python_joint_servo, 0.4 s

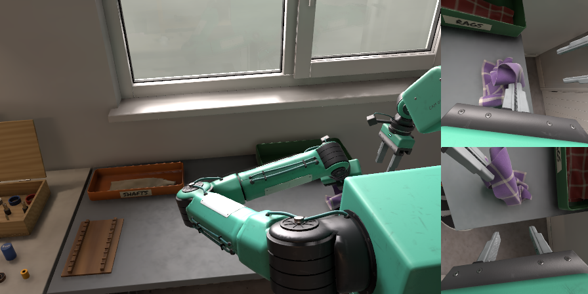R joints 89 50 -89 108 95 -82 -29, 559 -201 152, -1 18 -98, 100 -5 -2, 59. L joints 66 25 -77 117 47 -69 75, 531 -70 121, 40 -51 -76, -35 -86 38, 2. Torso joints 577. Base. Camera -316 417 829, 85 -10 -52, -14 -99 -4
right.servo_j([1.557, 0.865, -1.547, 1.883, 1.665, -1.436, -0.512])
right.gripper.move(0.059)
left.servo_j([1.155, 0.429, -1.341, 2.044, 0.824, -1.212, 1.308])
left.gripper.move(0.002)
torso.move(0.577)
base.move(0.000, 0.000, 0.000)

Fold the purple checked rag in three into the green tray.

left.servo_j([1.094, 0.439, -1.337, 2.047, 0.743, -1.164, 1.359])
left.gripper.move(0.001)
